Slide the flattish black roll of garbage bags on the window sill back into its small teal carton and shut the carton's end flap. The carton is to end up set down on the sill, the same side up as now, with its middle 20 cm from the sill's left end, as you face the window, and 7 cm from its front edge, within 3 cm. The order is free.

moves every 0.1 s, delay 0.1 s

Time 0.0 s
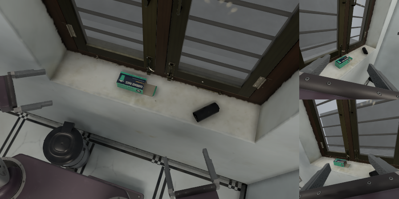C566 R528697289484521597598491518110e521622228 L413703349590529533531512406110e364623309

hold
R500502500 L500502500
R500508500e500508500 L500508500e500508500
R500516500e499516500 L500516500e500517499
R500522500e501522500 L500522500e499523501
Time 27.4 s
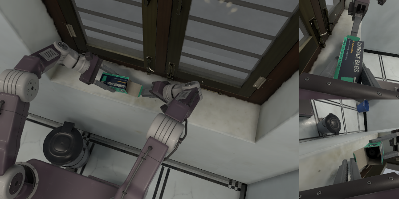C566 R493753367436571530430430515009e508670298 L466750376575564482469510405057e403673334

R490479499494502485500
R487482501497501490500
R486484502
R494485499
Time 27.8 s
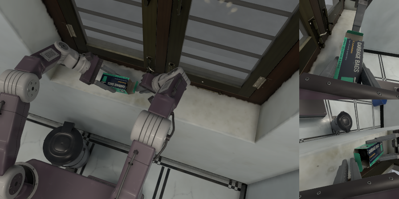C566 R488744368450583526419445520009e500661295 L467750375575564482469510406057e403673334

R502485497
R497486498
R489488501
R489492501
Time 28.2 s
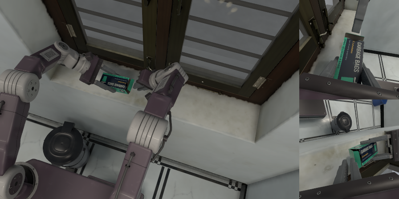C566 R487739368450583526419445520009e498658294 L467750375575564482469510406057e403673334

hold
hold
hold
hold
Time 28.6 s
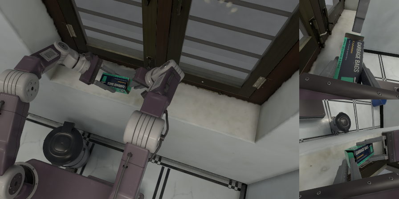C566 R485737368450583526419445520009e498658294 L467750376575564482469510406057e403673334

R497503500
R494506501
R492505502
R492501502500500500500
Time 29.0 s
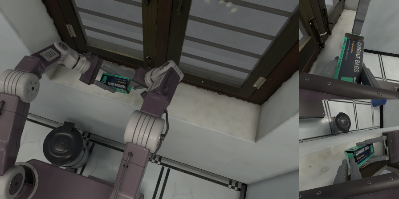C566 R483739369450583526419445520009e497659295 L467750375575564482469510406057e403673334

R494499501
R495499500
R494497500
R492495501
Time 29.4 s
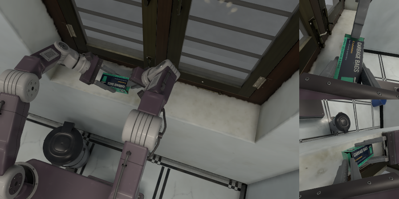C566 R481739370450583526419445520009e496659295 L467750375575564482469510406057e403673334

R492496501
R493498501
R495500500
R500498499
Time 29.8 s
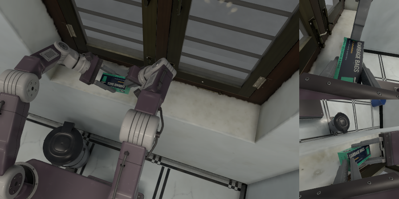C566 R478738371450583526419445520010e495659296 L466750376575564482469510406057e403673334

R510491494
R520484490
R516487492
R506495496
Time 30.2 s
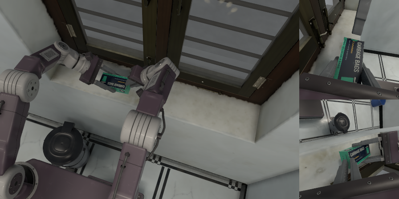C566 R483734368450582526419445520009e497657293 L467750375575564482469510406057e403673334

hold
hold
hold
hold
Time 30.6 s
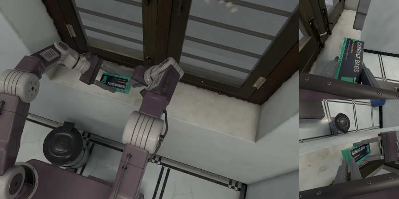C566 R483734368450583526419445520009e497657293 L467750376575564482469510406057e403673334

hold
R503494487 L488504506499494503500
R506489476 L476509514498488506500
R507487472 L470511517498486507500
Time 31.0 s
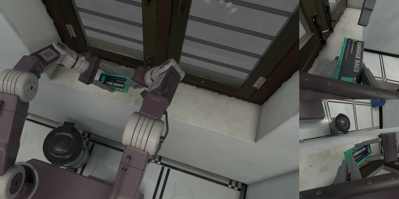C566 R485732364450582526419444520009e497653289 L462752379574567487476507403057e401672334

R508487472 L469511517498485507500
R508488472 L470511517497485507500
R508488472 L471511517497486508500
R508488472 L471512517498486508500
